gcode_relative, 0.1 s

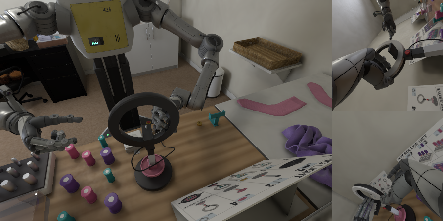R 679 -151 1092, 15 98 -9, 99 -15 0, 40, tips 12 12 134, 16 90 136, 7 47 80, -11 43 71. L 712 101 1023, 99 -15 3, 14 83 -54, 20, tips 15 -31 134, 26 -67 135, 7 -68 135, -11 -73 131. Base. Camera 1039 -23 1405, -70 26 -66, 37 93 -3

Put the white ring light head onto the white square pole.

T1 G91 G1 X0.0 Y0.0 Z0.0 A0.0 B0.0 C0.0 S39.9
T2 G91 G1 X-0.1 Y0.3 Z-1.9 A0.0 B0.0 C0.0 S4.4
T2 M100 (index) -0.5 -0.9 0.0
